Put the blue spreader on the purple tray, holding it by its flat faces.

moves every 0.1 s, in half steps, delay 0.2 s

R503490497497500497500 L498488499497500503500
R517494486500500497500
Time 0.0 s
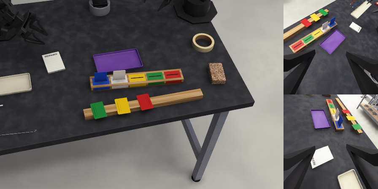C552 R427796547570569484501477403066 L530774580460579454420494560066

R540498471504498498500
R569500451508494499500
R595500436511490499500
R611502428513488497500
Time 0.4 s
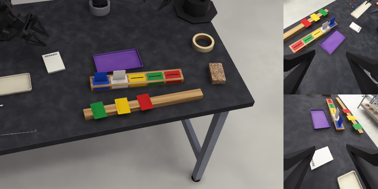C552 R431797544570570487502480402066 L530774580460579454420494560066

R616506425513486497500
R618508426514486499500
R617512428513486500500
R613516435513486500500
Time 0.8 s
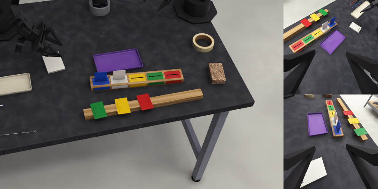C552 R451801531570571499509490401066 L530774580460579454420494560066

R611520444511486499500
R598520457510488498500
R581518468507490498500
R558508480504492498500
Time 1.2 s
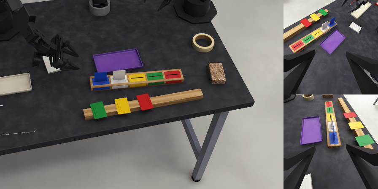C552 R465806524569572509515497401066 L530774580460579454420494560066

hold
hold
hold
R511486496497500497488
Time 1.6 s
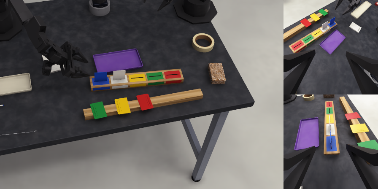C552 R471809522568572513519500402066 L530774580460579454420494560066

R527502499495500496500
R544522503495500496478
R563538505
R569542508495500496481
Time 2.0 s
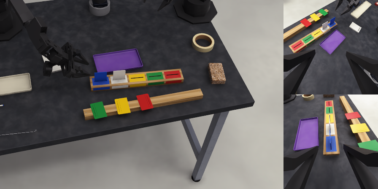C552 R474812522568572513518500402041 L530774580460579454420494560066

R561532504
R547518500
R531502494
hold
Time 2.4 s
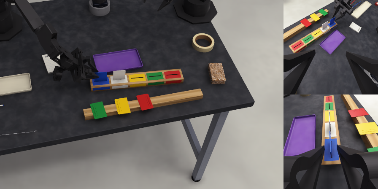C552 R482820524568572513519499402026 L530774580460579454420494560066

R512484492
R511482493497500495474
hold
hold
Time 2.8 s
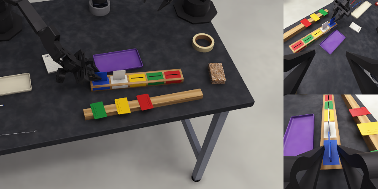C552 R483821524568572512519499402018 L530774580460579454420494560066

hold
hold
hold
hold
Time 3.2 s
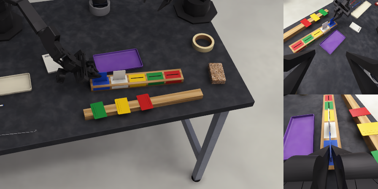C552 R483821524568572513519499402001 L530774580460579454420494560066

hold
R509450495495500493500
R509420495494500492500
R508392494
R508372496489498491500
R506376508484496492500
R504396527475492495500
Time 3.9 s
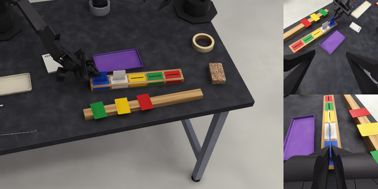C552 R483815524568572513518500402001 L530774580460579454420494560066

R514420556456482500500
R526446581437472505500
R540468596421464507500
R552484597414462510500
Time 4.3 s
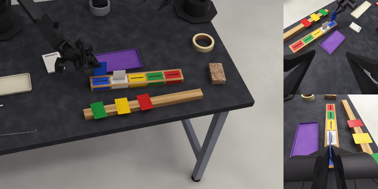C552 R484807530566575505526484405001 L530774580460579454420494560066

R555496590416462511500
R557504578419464511500
R559502567424464507500
R558502556431466505500
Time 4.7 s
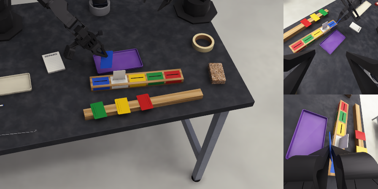C552 R491811544560579487545454424001 L530774580460579454420494560066

R557512547442470504500
R554524542452474505500
R546530535462480502500
R541530526470484501500
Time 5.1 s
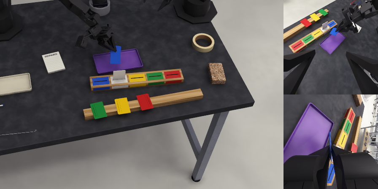C552 R499813553560574470557434451001 L530774580460579454420494560066

R528526516
R518522507
R513512500494494498500
R508508499
